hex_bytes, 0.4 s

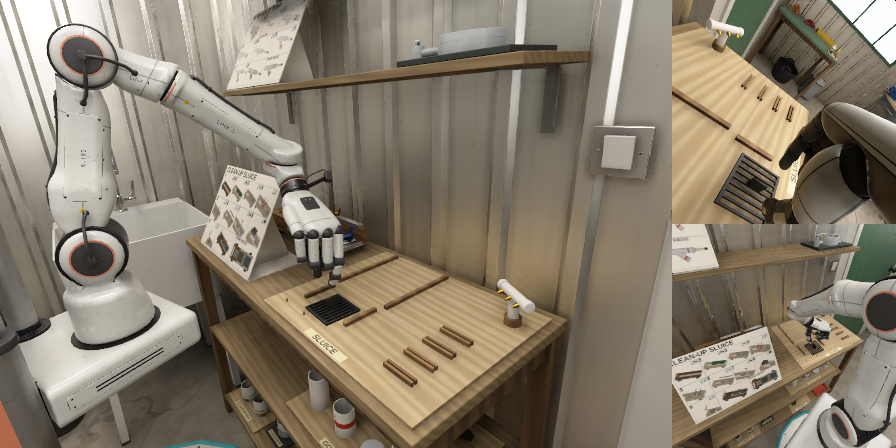R -54 385 768, -3 100 -9, 53 -6 -85, 26, tips 21 33 177, 22 99 178, 9 62 105, -14 57 94, -30 55 85. Base. Camera 483, -2 33 94, 100 7 0

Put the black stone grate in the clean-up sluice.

7ED8348937F67F485DCFB800800800800800800800800800800800800800800800800800800
